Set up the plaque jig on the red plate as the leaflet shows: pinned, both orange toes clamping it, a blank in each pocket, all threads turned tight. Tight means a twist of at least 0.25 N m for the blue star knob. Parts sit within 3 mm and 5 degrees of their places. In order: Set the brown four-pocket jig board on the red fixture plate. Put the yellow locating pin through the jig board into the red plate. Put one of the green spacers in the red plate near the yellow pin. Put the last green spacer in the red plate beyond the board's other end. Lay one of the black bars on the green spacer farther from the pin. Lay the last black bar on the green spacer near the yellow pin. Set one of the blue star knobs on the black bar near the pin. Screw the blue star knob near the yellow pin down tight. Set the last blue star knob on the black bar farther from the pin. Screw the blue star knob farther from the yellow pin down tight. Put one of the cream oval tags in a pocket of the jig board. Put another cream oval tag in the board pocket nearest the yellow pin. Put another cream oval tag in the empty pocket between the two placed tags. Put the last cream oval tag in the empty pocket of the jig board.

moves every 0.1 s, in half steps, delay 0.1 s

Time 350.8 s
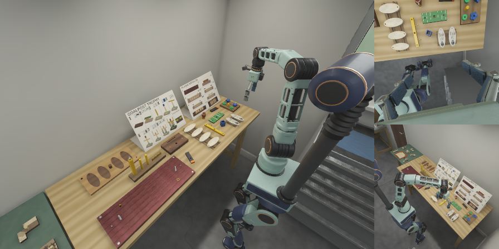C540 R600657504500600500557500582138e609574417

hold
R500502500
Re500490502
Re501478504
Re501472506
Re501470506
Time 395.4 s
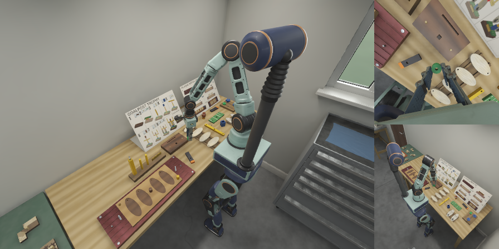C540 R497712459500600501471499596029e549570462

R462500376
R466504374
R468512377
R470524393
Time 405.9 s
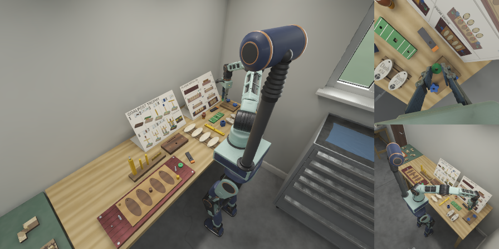C540 R576711582500600501470499595029e597605503

R437494411498498502500
R438498409
R437500411498498502500
R437500411
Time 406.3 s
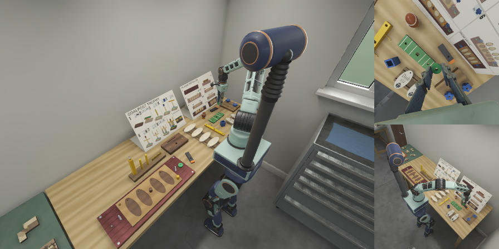C540 R563709563500600501468499595029e595591494

R437500411496498499500
R437502411498496500500
R437502413
R439500413
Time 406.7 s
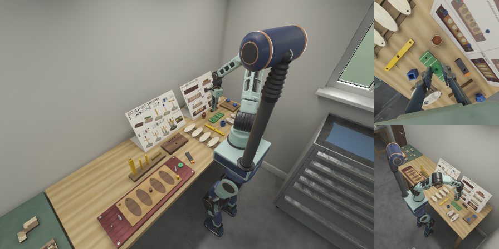C540 R549709543500600501467499594029e588582486

R441502415498498502500e473476476
R446506424e476484483
R463514447
R478520467
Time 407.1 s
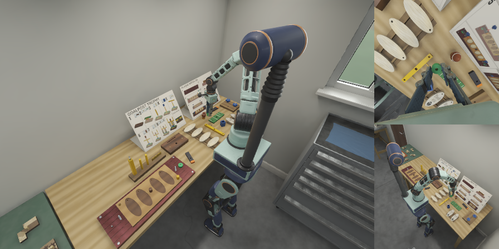C540 R537710525500600501466499594029e581576480

R490514487
hold
R500500500
hold
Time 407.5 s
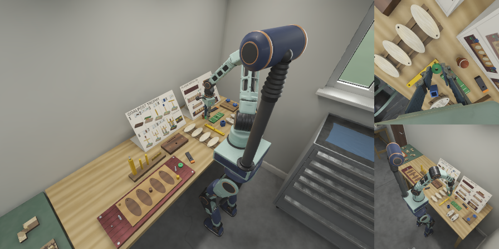C540 R534712520499600500466500594029e578576481

hold
B500503500
B500510500
B501518500
B501524500
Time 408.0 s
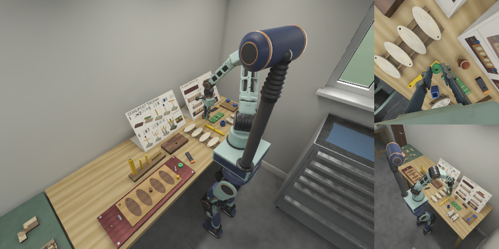C540 R532713518499600500466500594029e577576479

B501529500
B501531500
B501533500
B501532500
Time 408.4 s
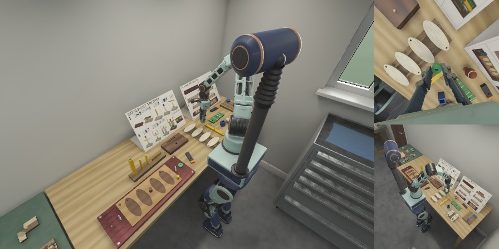C540 R523712509499600500466500594029e569576471

B501529500
B501525500
B500519500
B500512500
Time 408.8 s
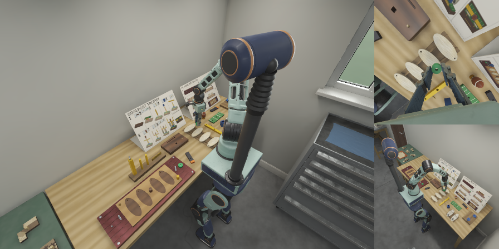C540 R514712500499600500466500594029e560576462

B500505500
hold
hold
R488494482
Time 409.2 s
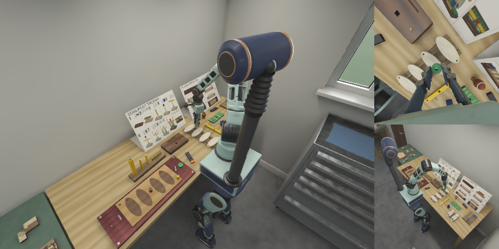C540 R513712499499600500466500594029e557576459

R473490460
R455492429500498498500
R442498409
R433500396500498500500
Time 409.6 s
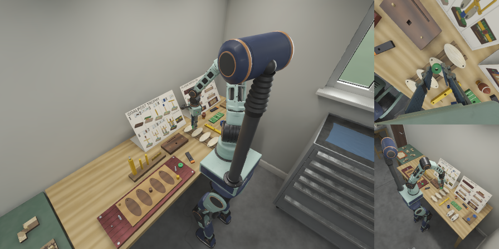C540 R506711488500600500465500594029e554574455

R430500392500498502500
R428500387498496502500
R428500387
R428500389
